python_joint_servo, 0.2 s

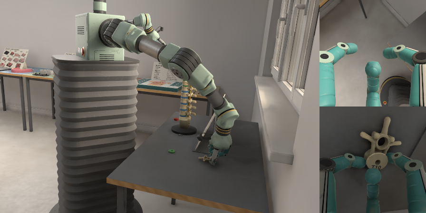R joints 58 68 -103 69 125 -48 -31, 396 -523 11, 9 21 -97, 85 50 18, 33, tips 0 -22 135, 25 18 149, 18 -10 95. L joints 98 60 -81 122 103 -112 -141, 532 322 436, 58 15 -80, 48 -85 19, 43, tips 0 29 138, 34 -20 147, 18 11 95. Torso joints 446. Base. Camera -354 -1344 523, 47 85 -25, 88 -47 5
right.servo_j([1.006, 1.191, -1.806, 1.210, 2.187, -0.834, -0.546])
right.gripper.move(0.033)
right.move_thumb(0.000, -0.022, 0.135)
right.move_index(0.025, 0.018, 0.149)
right.move_middle(0.018, -0.010, 0.095)
left.servo_j([1.719, 1.050, -1.416, 2.136, 1.803, -1.958, -2.455])
left.gripper.move(0.043)
left.move_thumb(0.000, 0.029, 0.138)
left.move_index(0.034, -0.020, 0.147)
left.move_middle(0.018, 0.011, 0.095)
torso.move(0.446)
base.move(0.000, 0.000, 0.000)

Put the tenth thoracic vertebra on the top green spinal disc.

right.servo_j([1.040, 1.221, -1.810, 1.258, 2.162, -0.859, -0.506])
right.gripper.move(0.018)
right.move_thumb(0.000, -0.017, 0.132)
right.move_index(0.019, 0.010, 0.147)
left.move_middle(0.017, 0.011, 0.095)
